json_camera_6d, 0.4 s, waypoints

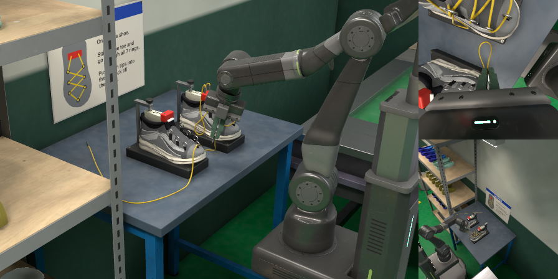R 19 -18 1800, -25 81 53, 95 32 -4, 4. Base. Camera 859, 3 -90 -44
{"arm": {"position": [0.019, -0.018, 1.800], "rotation": [0.205, -0.489, 0.848, 0.946, 0.322, -0.043], "gripper": 0.004}, "base": [0.000, 0.000, 0.000]}

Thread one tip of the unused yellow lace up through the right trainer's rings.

{"arm": {"position": [-0.008, -0.028, 1.797], "rotation": [0.555, -0.350, 0.755, 0.772, 0.555, -0.310], "gripper": 0.000}, "base": [0.000, 0.000, 0.000]}
